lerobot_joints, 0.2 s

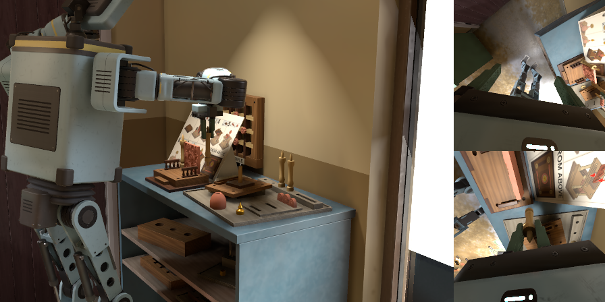R joints 91 45 -83 105 84 -93 -10, 448 -218 203, 0 0 -100, 94 -35 0, 23. L joints 127 62 -85 118 116 -108 88, 334 294 423, 0 0 -100, 46 -89 0, 110. Torso joints 511. Base. Camera -1262 -1600 610, 78 59 -21, 60 -80 0
{"right_j1.pos": 90.6, "right_j2.pos": 45.0, "right_j3.pos": -82.8, "right_j4.pos": 104.7, "right_j5.pos": 84.3, "right_j6.pos": -92.7, "right_j7.pos": -10.5, "right_grip.pos": 21, "left_j1.pos": 126.6, "left_j2.pos": 62.0, "left_j3.pos": -85.3, "left_j4.pos": 118.2, "left_j5.pos": 116.0, "left_j6.pos": -108.4, "left_j7.pos": 88.5, "left_grip.pos": 100, "t1.pos": 511.3, "forward.pos": 0.0, "left.pos": 0.0, "turn_left.pos": 0.0}

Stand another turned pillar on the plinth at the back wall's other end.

{"right_j1.pos": 88.7, "right_j2.pos": 41.7, "right_j3.pos": -83.6, "right_j4.pos": 104.3, "right_j5.pos": 82.5, "right_j6.pos": -91.4, "right_j7.pos": -7.7, "right_grip.pos": 0, "left_j1.pos": 126.5, "left_j2.pos": 62.0, "left_j3.pos": -85.3, "left_j4.pos": 118.1, "left_j5.pos": 116.0, "left_j6.pos": -108.4, "left_j7.pos": 88.5, "left_grip.pos": 100, "t1.pos": 511.1, "forward.pos": 0.0, "left.pos": 0.0, "turn_left.pos": 0.0}
